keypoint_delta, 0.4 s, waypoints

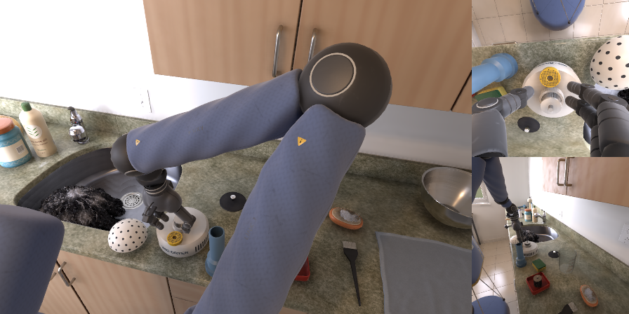R -171 717 576, 11 99 13, -93 6 37, 60, tips 0 -42 176, 15 40 178, -15 40 178. Camera 1748, 1 62 79, 100 -2 0

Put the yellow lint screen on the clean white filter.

R515532501481508475467500460t500500500i500500500m500500500
